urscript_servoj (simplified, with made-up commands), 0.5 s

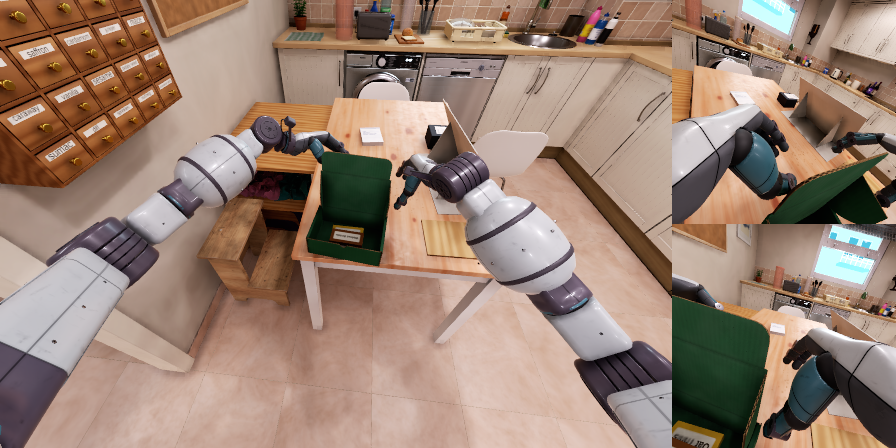R joints 57 35 -33 108 25 -67 55, 808 -151 931, 25 31 -92, 97 -15 21, 100, tips 22 -2 153, 30 118 155, 6 118 154. L joints 80 31 -52 71 99 -49 15, 884 38 957, -24 -75 -62, -95 30 0, 40, tips 21 -28 153, 29 -88 154, 5 -89 154. Torso joints 467. Base. Head 4 48. Camera 202 6 1425, 67 5 -74, 7 -100 0
right: servoj([1.0034, 0.6189, -0.5772, 1.8876, 0.4317, -1.1639, 0.9560])
right: rq_move(41)
right: set_thumb([0.022, -0.002, 0.153])
right: set_index([0.030, 0.118, 0.155])
right: set_middle([0.006, 0.118, 0.154])
left: servoj([1.4016, 0.5412, -0.9105, 1.2370, 1.7228, -0.8618, 0.2617])
left: rq_move(168)
left: set_thumb([0.021, -0.028, 0.153])
left: set_index([0.029, -0.088, 0.154])
left: set_middle([0.005, -0.089, 0.154])
set_torso([0.467])
set_base([0.000, 0.000, 0.0000])
set_head([0.0712, 0.8367])

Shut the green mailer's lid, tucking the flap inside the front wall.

right: servoj([1.0069, 0.5882, -0.5915, 1.8930, 0.3987, -1.1834, 0.9711])
right: rq_move(40)
right: set_thumb([0.022, -0.003, 0.153])
left: servoj([1.3891, 0.5704, -0.9202, 1.2955, 1.7132, -0.8442, 0.2959])
left: rq_move(169)
left: set_middle([0.006, -0.088, 0.154])
set_base([0.000, 0.000, -0.0002])
set_head([0.0729, 0.8364])
